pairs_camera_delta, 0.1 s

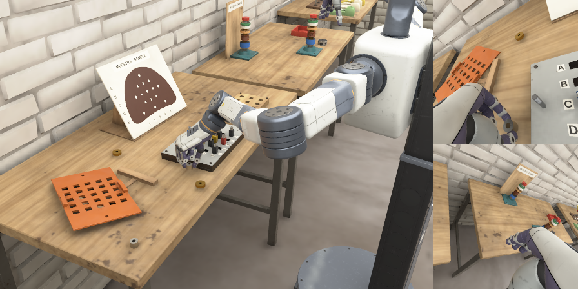R 448 -493 1691, -1 87 49, -40 -45 80, 96, tips 15 -12 123, 21 106 124, 4 106 125, -13 107 122, -28 104 102. L -83 59 1303, -1 87 49, 100 -3 6, 6, tips 15 -32 124, 16 -61 125, 7 -44 70, -10 -40 61, -21 -39 56. Base. Camera 726, 0 -87 -49

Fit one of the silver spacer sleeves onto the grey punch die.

R: position x=+0 y=+0 z=+0 | L: position x=+6 y=-53 z=-11 rotation rx=+0.0 ry=+4.1 rz=+2.3 grip=-6 thumb thumb_x=+0 thumb_y=-9 thumb_z=-3 index index_x=+1 index_y=+9 index_z=-3 middle middle_x=+0 middle_y=+0 middle_z=-2 ring ring_x=+0 ring_y=+0 ring_z=-3 little little_x=+0 little_y=+0 little_z=-1
